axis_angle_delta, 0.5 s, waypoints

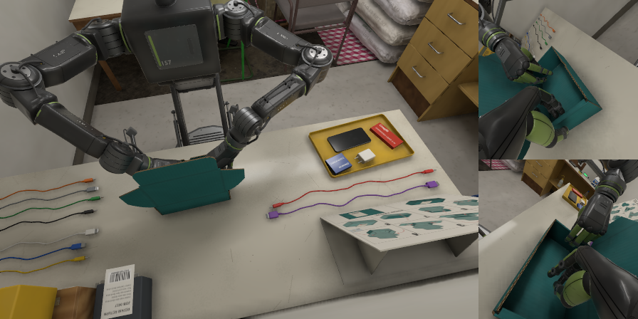R 486 -66 66, 0 -3 -100, -1 100 -3, 0, tips 11 39 120, 29 54 127, 0 53 128, -10 40 63, -21 39 57. L 483 84 64, 15 7 -99, -8 100 5, 22, tips 15 -29 125, 23 -65 125, 6 -66 126, -10 -40 70, -21 -39 59. Base. Camera 870 105 755, -52 5 -85, 17 98 -5

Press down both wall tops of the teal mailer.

right position: -0.2 -8.1 3.9; rotation: -1.00 0.03 0.02 6.4; gripper: 2.2; thumb: 0.1 -1.1 0.3; index: -0.2 1.4 0.2; middle: 0.2 1.2 -0.1; ring: 0.0 0.0 0.2; little: 0.0 -0.1 0.2
left position: -1.4 1.6 3.2; rotation: 0.29 0.95 0.11 10.0; gripper: 2.1; thumb: 0.0 -0.1 0.0; index: 0.0 0.0 0.0; middle: 0.0 0.1 0.0; ring: 0.0 0.0 -0.3; little: 0.0 0.0 0.0
base: 0.0 0.0 0.0
